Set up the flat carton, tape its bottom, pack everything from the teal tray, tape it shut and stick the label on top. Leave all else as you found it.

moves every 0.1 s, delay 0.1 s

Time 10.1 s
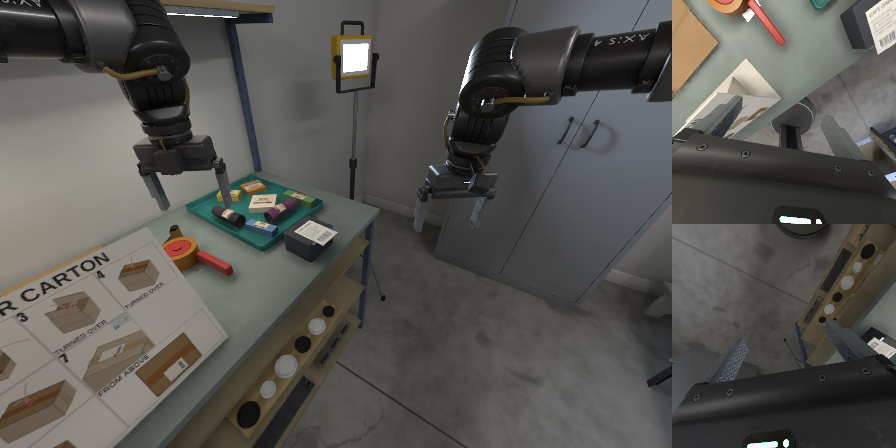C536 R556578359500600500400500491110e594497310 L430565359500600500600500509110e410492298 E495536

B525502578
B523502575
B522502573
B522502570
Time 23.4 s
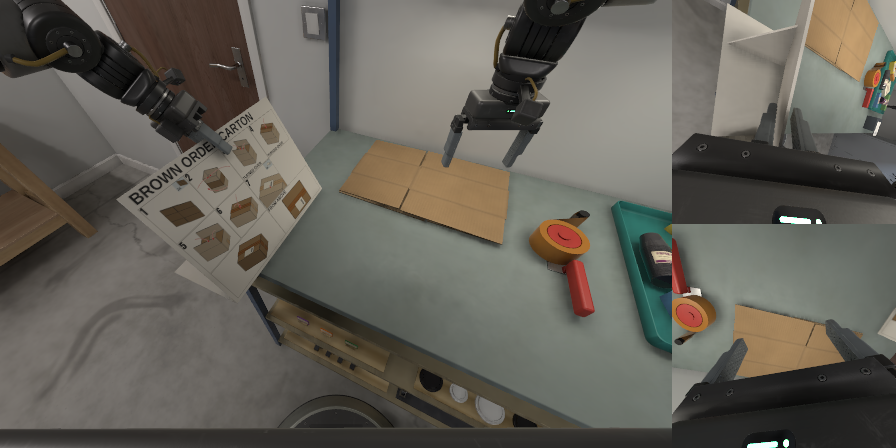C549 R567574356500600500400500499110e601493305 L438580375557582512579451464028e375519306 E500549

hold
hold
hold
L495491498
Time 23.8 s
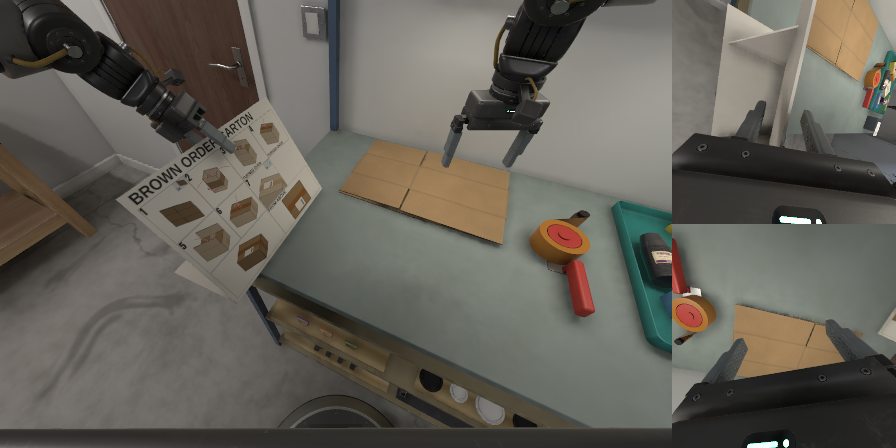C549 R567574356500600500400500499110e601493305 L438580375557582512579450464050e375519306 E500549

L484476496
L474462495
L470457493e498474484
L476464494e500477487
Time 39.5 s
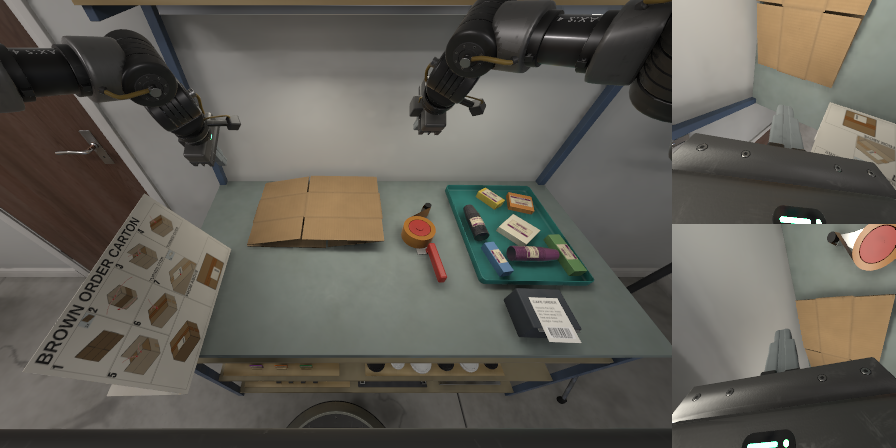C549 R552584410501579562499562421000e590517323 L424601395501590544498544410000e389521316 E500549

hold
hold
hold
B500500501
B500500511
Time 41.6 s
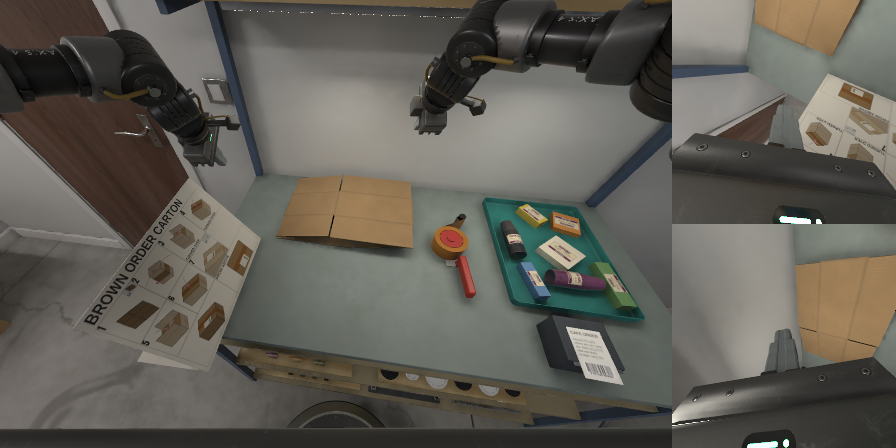C549 R552584410501579562498562421000e590517322 L423600395501590544498544410000e388521316 E500549

R504503474493511509517 L537529491507506495512
R508504468491514511500 L549536487509507494500
R510505468491515511516 L552534487510507494512e502527508
R510505467491515510500 L552534487510507494500e506527509
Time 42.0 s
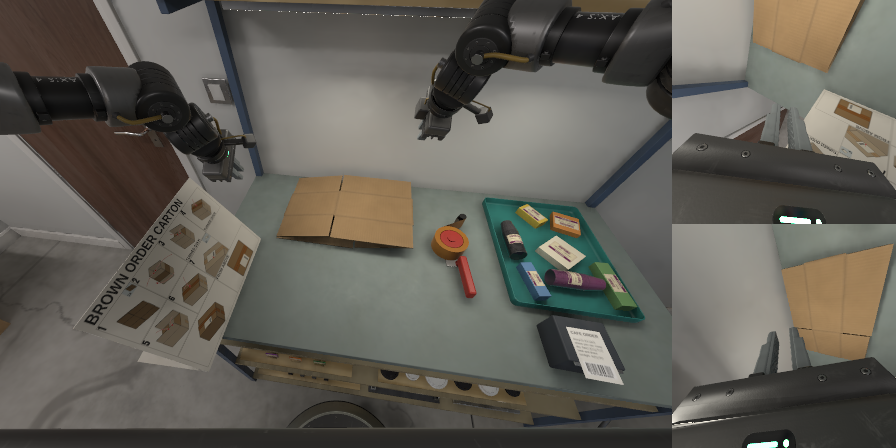C549 R554585401500584554480553418023e598516320 L439612391510585552494553415018e389530319 E500549

R509505467491515509508 L550534488510507494506e509530510
R508504467490515509500 L549535488510507494500e511534510
R508504467490515509509 L548535488510507494506e514537511
R508504468490515508500e512492490 L548535488510507494500e515539509
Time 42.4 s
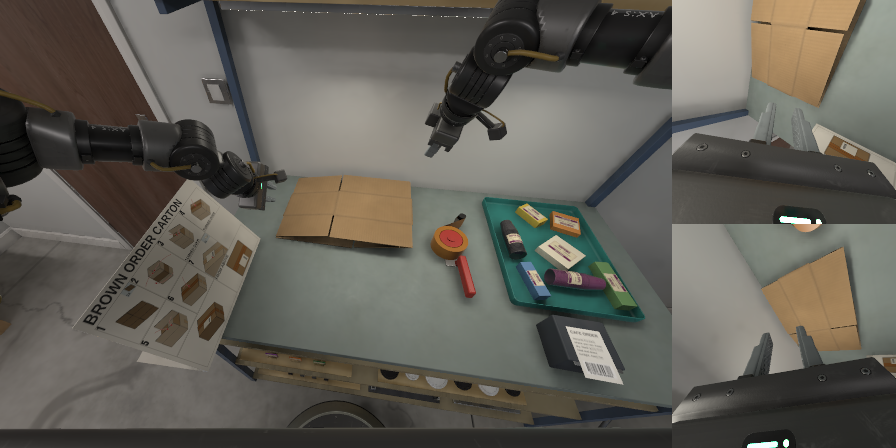C549 R557587389499589545459541418034e602516318 L456624387520577561491563423024e392540322 E500549

R509505467490516508509e510489489 L549535487510507494506e518542508
R509504467490517507500e509486488 L550534486510507494500e521544506
R508504467490516507508e511490490 L549533487511506495505e524544506
R508504467490516506500e512495491 L548534487511506495500e527549502
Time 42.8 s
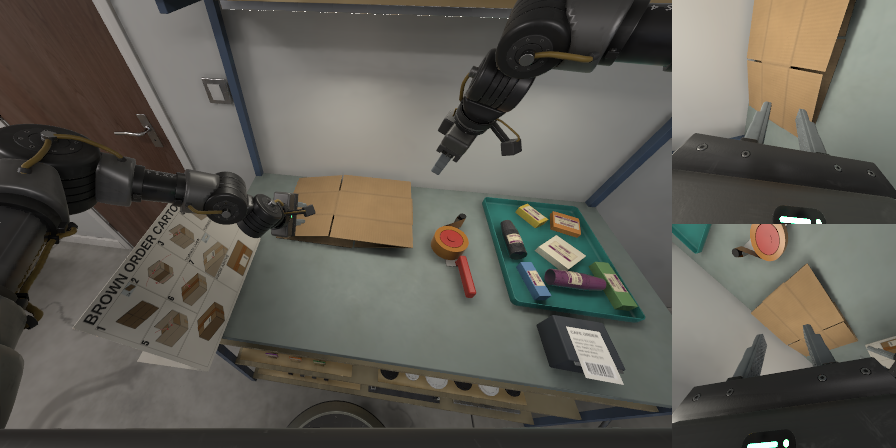C549 R561588376498594533437524426052e607512313 L477638381532566568490574433036e400556326 E500549

R508504467490517505500e511495490 L549535487511506495500e528555496
R509504468490517505500e510492490 L549534487511507494500e528562491
R508504467490517504500e511495490 L549534487512506494500e533561487
R508504467490516504500e512499491 L548533487512506495500e538560482
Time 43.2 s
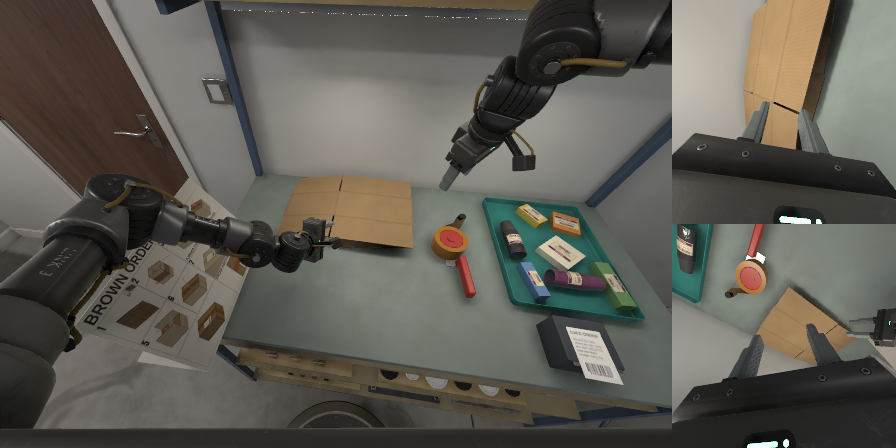C549 R564590362497598521420510441060e612510309 L497653376542553573491583445041e411578325 E500549

R508504469491516503500e511498491 L546531487511506495500e539556478
R506502481494510502500e506497494 L529518492508503497500e525535484
R502500492 L511507497
hold
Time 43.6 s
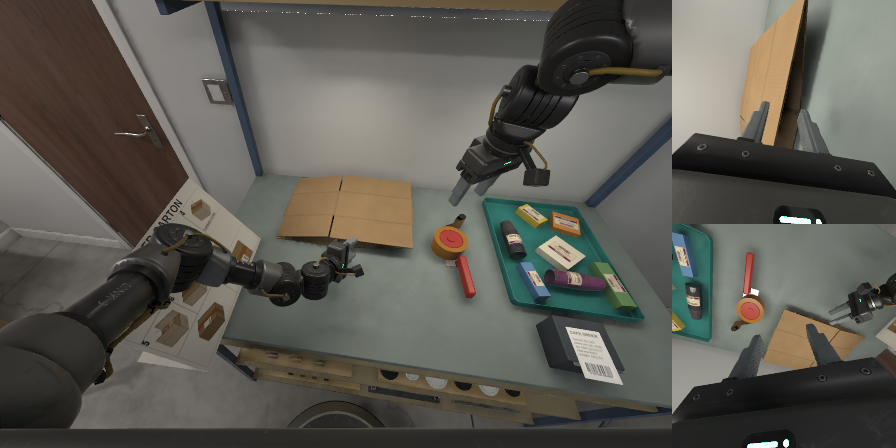C549 R567592351495599510409500458060e616509305 L513664371550540576493590457041e425599318 E500549

hold
hold
hold
hold
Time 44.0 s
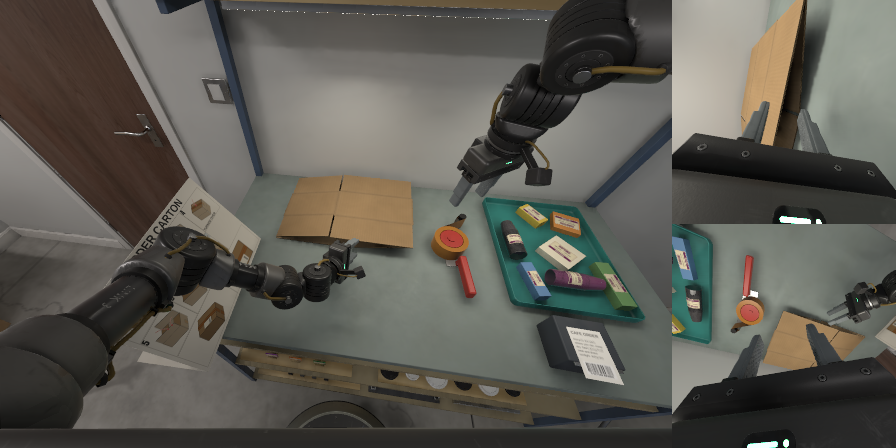C549 R567591350495599510409500458060e617509305 L514664371550539577493591458041e426599317 E500549

hold
R500500500
hold
hold
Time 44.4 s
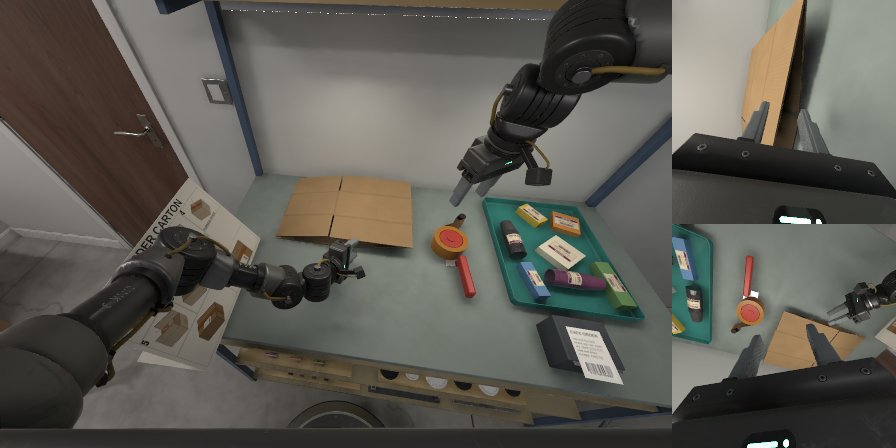C549 R567591351495599510409500458060e616509305 L514664372550539577493591458041e425599317 E500549

hold
L504506519
L506512537
L506514543
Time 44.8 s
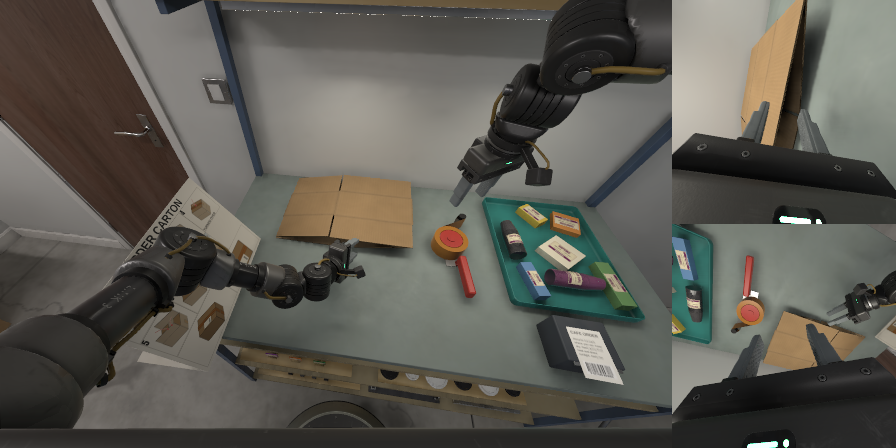C549 R567591351495599510409500458060e617509305 L515666377550539577493591459041e429600317 E500549

L505509536499500500479
L504491525e512492506
L502473514500500500460e497480512
L501461511e489473516
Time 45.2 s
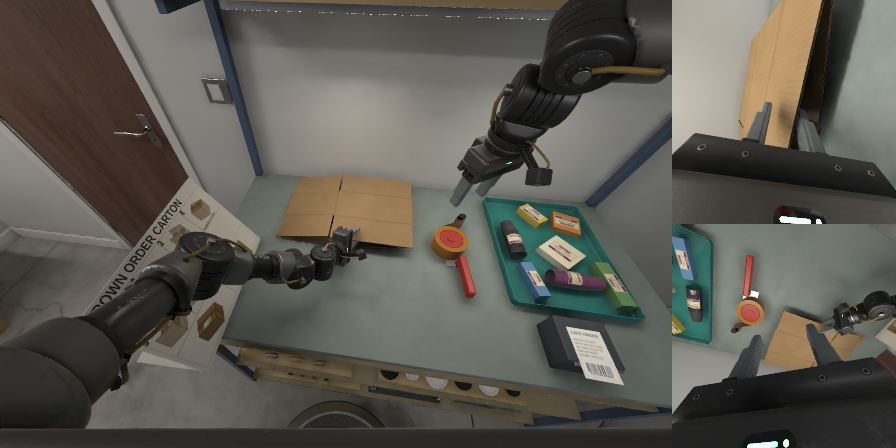C549 R567592350495599510409500458060e616509305 L517668389551539577493591458027e435600316 E500549

L502460512e489473515
L502459515e491473514
L503460517e494473512
L504460519e497474511
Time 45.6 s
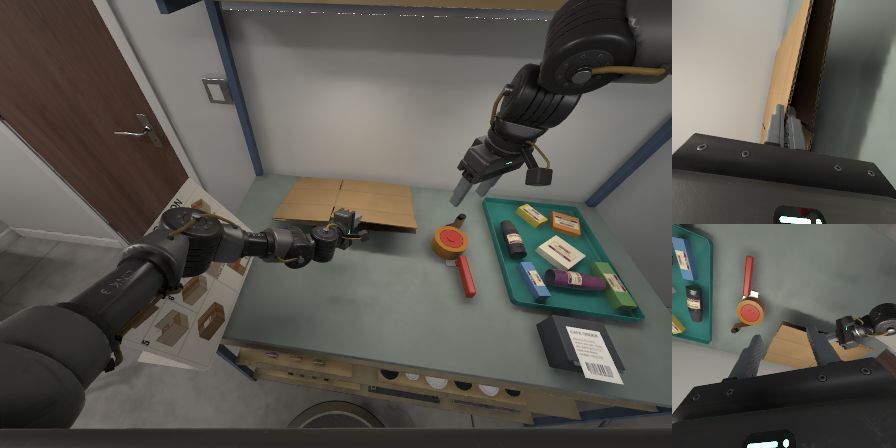C549 R567591351495599510409500458060e617509305 L518652394550539577493591459003e431590323 E500549

L504462519499500500500e498475510
L501462511496500500500e493472510
L499461503492500501500
L498461498490500502500
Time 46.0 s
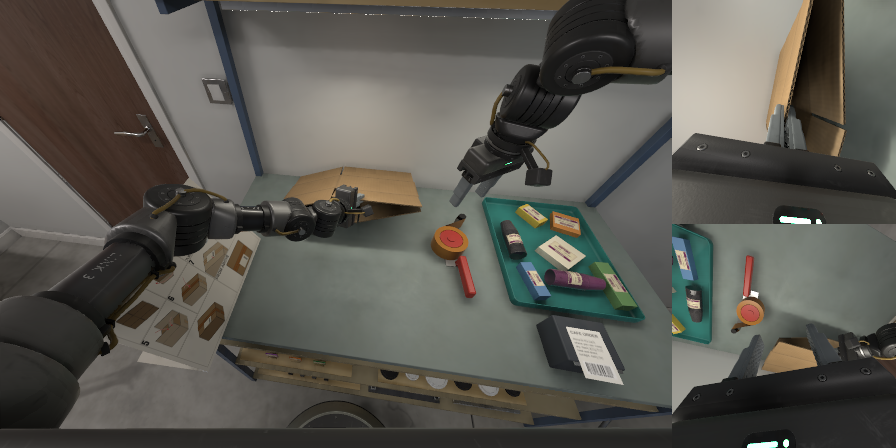C549 R567592351495599510409500458060e616509305 L518634401550542576493589455003e427576328 E500549

L498461496490501502500
L496461495490501501500e493466507
L496462494489500501500
L495462493489500502500
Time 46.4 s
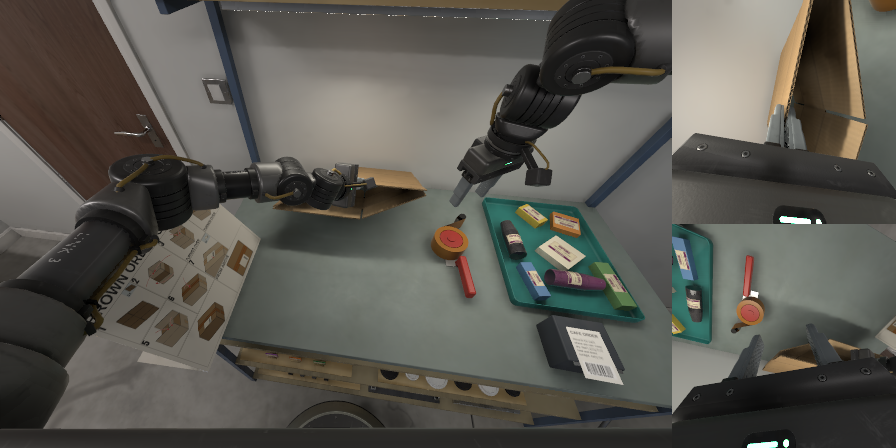C549 R567592351495599510409500458060e617509305 L518620400549552570491583444003e425566330 E500549

L494461492490500502500
L493464491490500501500
L492467490490500501500
L491476491490496501500
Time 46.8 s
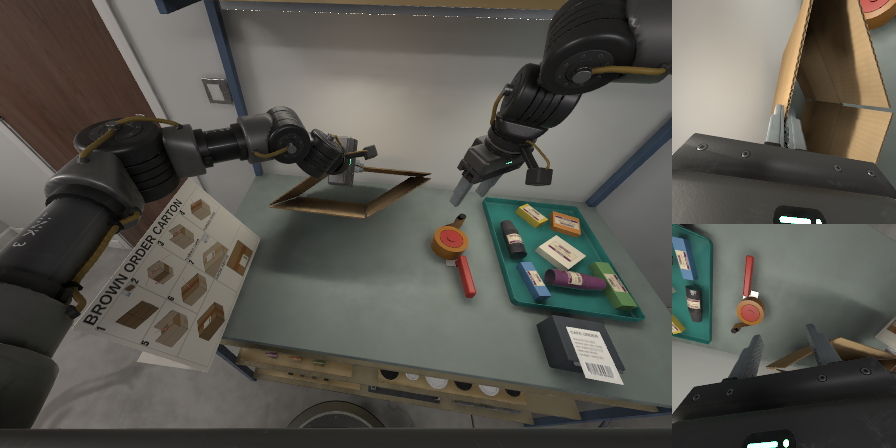C549 R567591351495599510409500458060e616509305 L515605397548563561489573433003e424553331 E500549

L490484491490492501500
L490490490490488501500
L489491490490486501500
L488492489490484500500e510484500
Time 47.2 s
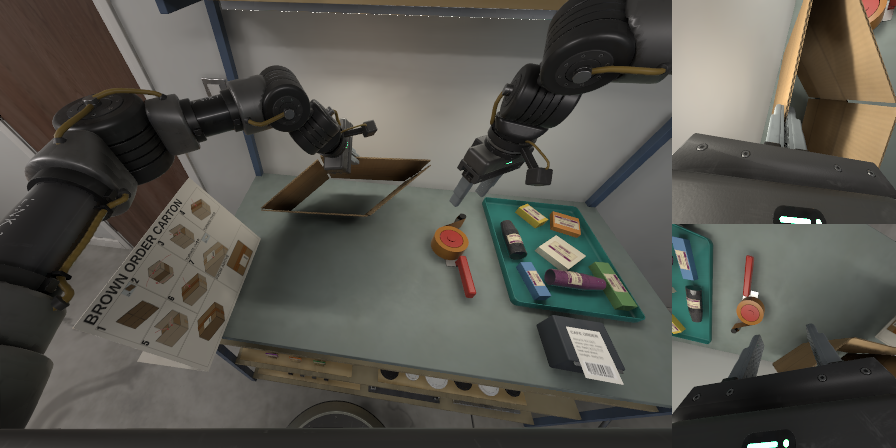C549 R567591351495599510409500458060e616509305 L511597393541572555496562422003e425545332 E500549

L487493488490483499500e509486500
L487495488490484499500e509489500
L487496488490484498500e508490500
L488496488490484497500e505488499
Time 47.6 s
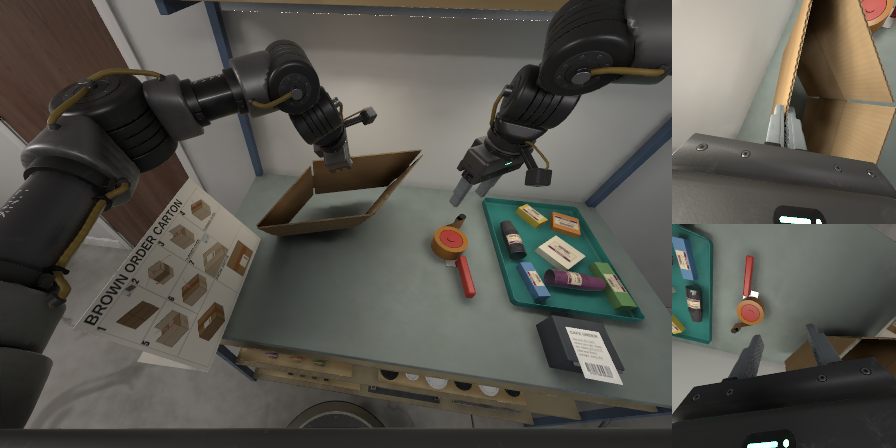C549 R567592351495599510409500458060e616509305 L506595388529580552515550415003e429539332 E500549

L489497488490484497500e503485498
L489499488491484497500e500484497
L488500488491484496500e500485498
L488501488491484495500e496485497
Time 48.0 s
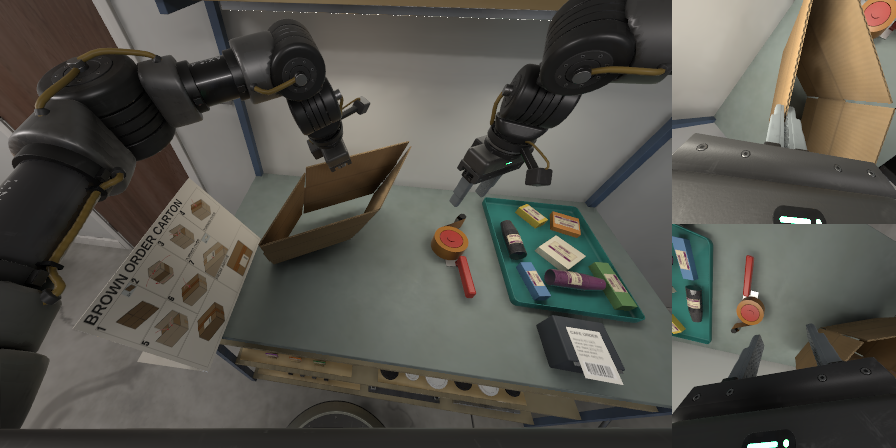C549 R567592351495599510409500458060e616509305 L500593383520587545540535415003e430532331 E500549

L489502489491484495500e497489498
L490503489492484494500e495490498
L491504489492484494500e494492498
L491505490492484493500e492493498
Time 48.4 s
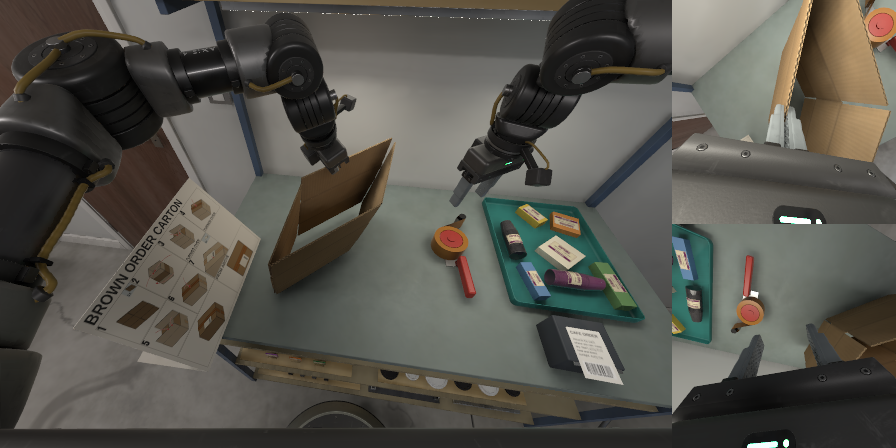C549 R567592351495599510409500458060e616509305 L497595379518590539559522422003e428529330 E500549

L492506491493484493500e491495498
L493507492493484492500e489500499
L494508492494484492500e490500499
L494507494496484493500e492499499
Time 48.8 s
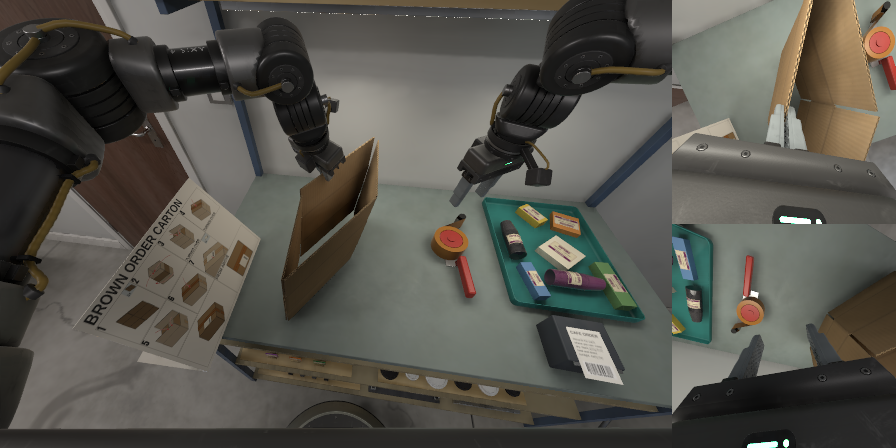C549 R567592351495599510409500458060e616509305 L493597375518592534577508436003e425527329 E500549

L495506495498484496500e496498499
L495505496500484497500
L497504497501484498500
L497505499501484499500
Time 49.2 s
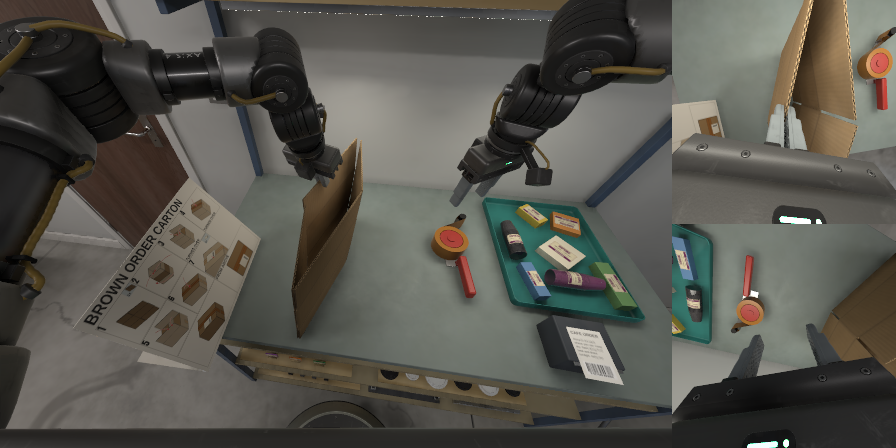C549 R567592351495599510409500458060e617509305 L491600373516593533590500456003e424527329 E500549

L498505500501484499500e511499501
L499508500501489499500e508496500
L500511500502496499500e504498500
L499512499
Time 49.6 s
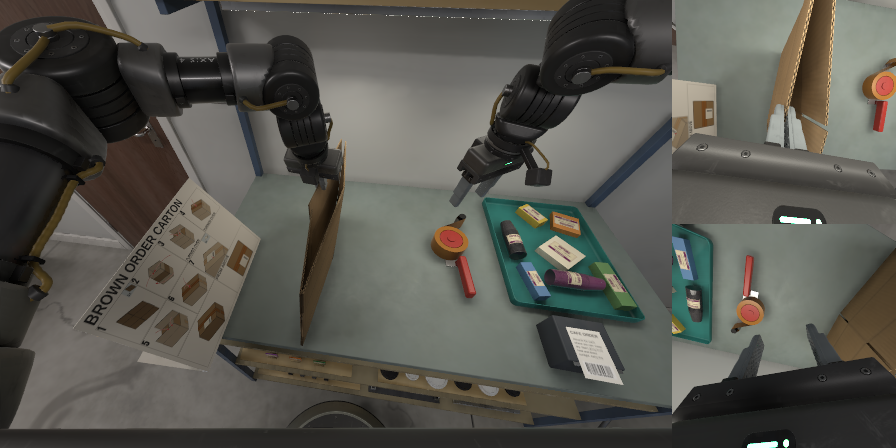C549 R567592351495599510409500458060e616509305 L490602372509593535597500475003e427526329 E500549

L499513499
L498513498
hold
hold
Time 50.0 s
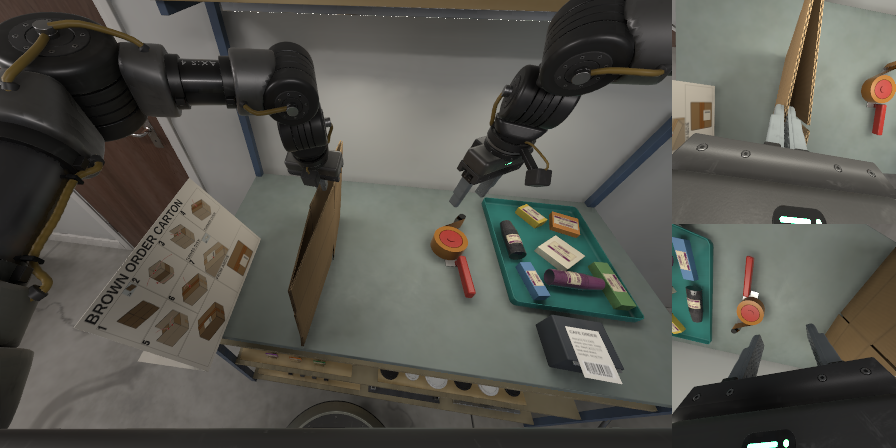C548 R567592351495599510409500458060e616509306 L490603373510592538597500475003e427526330 E500549

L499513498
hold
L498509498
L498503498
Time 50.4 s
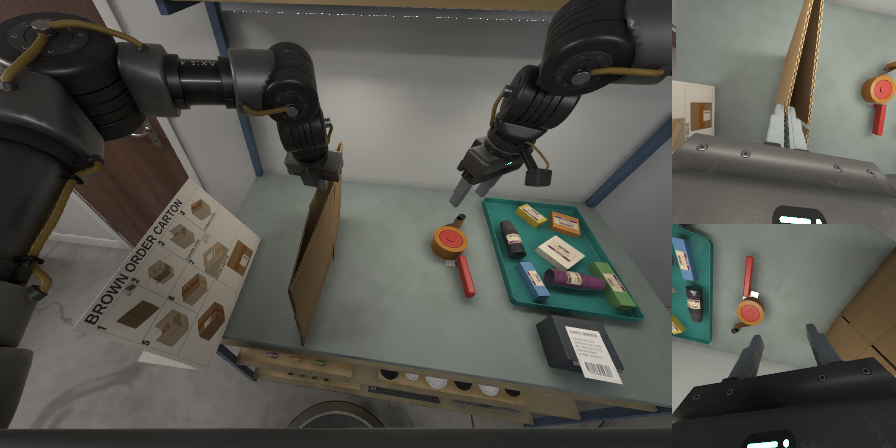C548 R567592351495599510409500458060e616509306 L490603373510592538597500475003e427526330 E500549

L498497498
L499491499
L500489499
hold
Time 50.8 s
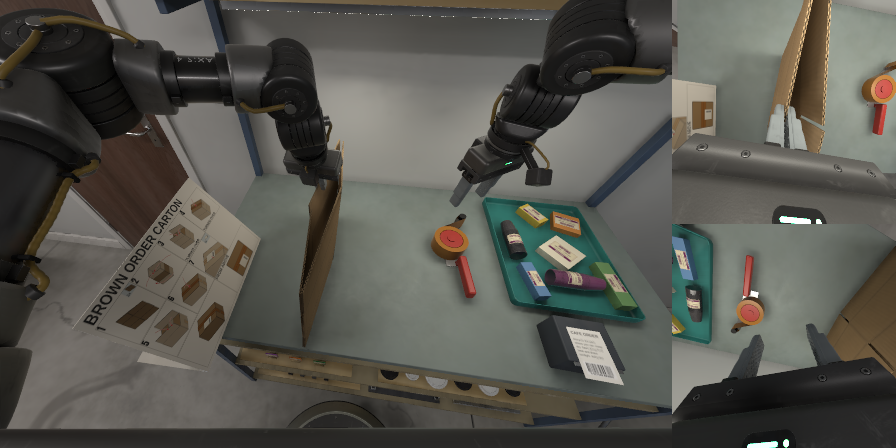C549 R567592350495599510409500458060e617509305 L490601372510592537597500475003e427525329 E500549

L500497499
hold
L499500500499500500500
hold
